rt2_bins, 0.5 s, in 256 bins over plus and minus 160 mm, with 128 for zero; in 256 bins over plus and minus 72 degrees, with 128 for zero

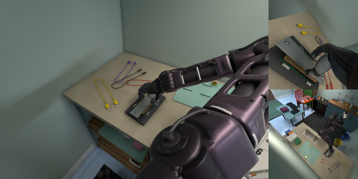R 295 -427 908, 0 -19 -98, 100 -4 1, 49, tips 13 9 105, 20 70 106, 5 70 106, -8 34 55, -18 33 49. Base. Head -53 44. Camera 99 -67 1364, 43 -57 -70, -80 -60 0

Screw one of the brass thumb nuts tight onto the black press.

0 128 128 128 127 127 130 178 128 138 127 128 119 127 128 119 128 128 128 128 128 128 128 128 128 128 128 128
